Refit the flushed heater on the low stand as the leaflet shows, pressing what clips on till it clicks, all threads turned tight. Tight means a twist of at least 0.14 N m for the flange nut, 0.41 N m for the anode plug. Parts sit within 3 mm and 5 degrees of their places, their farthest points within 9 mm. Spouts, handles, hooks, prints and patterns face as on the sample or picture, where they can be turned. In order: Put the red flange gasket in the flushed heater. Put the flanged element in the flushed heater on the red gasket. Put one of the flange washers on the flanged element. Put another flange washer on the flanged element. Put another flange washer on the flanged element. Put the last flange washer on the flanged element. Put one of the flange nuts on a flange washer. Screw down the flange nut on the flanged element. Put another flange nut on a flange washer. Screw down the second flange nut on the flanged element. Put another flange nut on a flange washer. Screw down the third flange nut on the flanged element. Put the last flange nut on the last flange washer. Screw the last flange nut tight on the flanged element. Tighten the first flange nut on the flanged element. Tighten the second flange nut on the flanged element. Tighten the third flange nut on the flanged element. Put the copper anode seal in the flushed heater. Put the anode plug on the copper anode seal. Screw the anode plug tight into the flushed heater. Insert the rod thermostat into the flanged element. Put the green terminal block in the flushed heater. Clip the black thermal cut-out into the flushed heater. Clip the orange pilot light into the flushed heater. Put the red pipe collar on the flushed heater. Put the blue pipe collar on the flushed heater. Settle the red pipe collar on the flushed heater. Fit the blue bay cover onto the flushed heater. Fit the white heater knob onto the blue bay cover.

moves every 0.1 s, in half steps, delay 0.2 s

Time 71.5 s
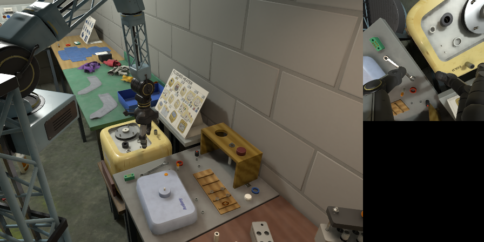C532 R462689521500600502513498599066t500446676i530625657m500535663r470625657e432506510

R548492435498532501500t500511485m500490499
R550492434500532500500t500511485m500490499
R552490433500532500500t500510490m500495500
R550490434500532500500t500508495m500495500
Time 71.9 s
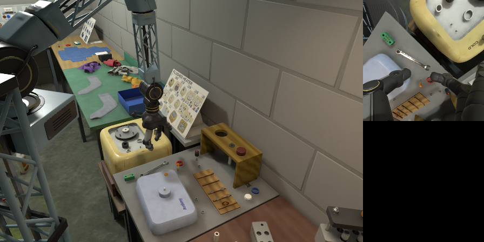C532 R473687506500600501536499593041t500460665i530625657m500524660r470625657e444503500

R548490435498532501500t500507499
R548490435498532501500t500506501m500497500
R551490435500532500500t500505501e584518412
R551490435500532500500t500506500e579520415
